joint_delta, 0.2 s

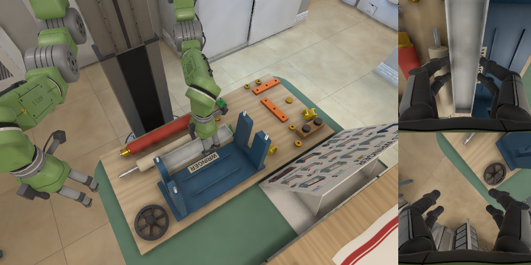R joints 20 2 77 38 105 165 36, 519 -355 259, 0 0 -100, 66 75 0, 90, tips 18 -53 147, 18 53 146, -18 53 146, -18 -53 146. L joints -21 -6 48 63 133 131 -26, 478 38 81, 0 -1 -100, 100 1 0, 51, tips 18 33 146, 18 -34 146, -18 -34 147, -18 33 147. Torso joints 835. Base. Camera 851 -181 800, -48 26 -83, 51 86 -3

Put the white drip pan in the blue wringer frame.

R500500500500500500500501t500500500i500500500m500500500r500500500 L517577453447527464507485t500495499i500507499m500507499r500493499 B500500500
